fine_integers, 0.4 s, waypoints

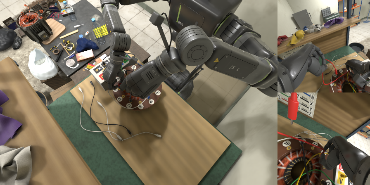R 580 1 190, -4 24 -97, 100 0 -4, 1, tips 19 34 107, 18 55 109, 7 45 62, -10 43 56, -22 42 51. L 588 125 416, 16 -38 -91, -98 0 -17, 0, tips 18 -40 107, 19 -52 108, 6 -45 63, -10 -43 56, -22 -41 51. Base. Camera 687 294 832, -23 -29 -93, -74 67 -2
57993,141,19003,-20742,-20737,-2067,112,1854,3420,10749,1844,5541,10926,657,4523,6227,-1007,4280,5565,-2206,4171,5105,58810,12505,41613,20401,-21091,5869,0,1779,-4023,10692,1936,-5221,10818,620,-4471,6278,-989,-4278,5596,-2170,-4140,5082,0,0,0

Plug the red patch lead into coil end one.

57995,140,18233,-20731,-20732,-1994,0,1986,5305,9646,2185,3844,9691,658,4527,6222,-1018,4306,5540,-2135,4092,5108,58860,12489,41584,20398,-21087,5856,47,1985,-5795,9475,2246,-3580,9600,620,-4448,6341,-1027,-4234,5605,-2127,-4122,5092,-3,1,0
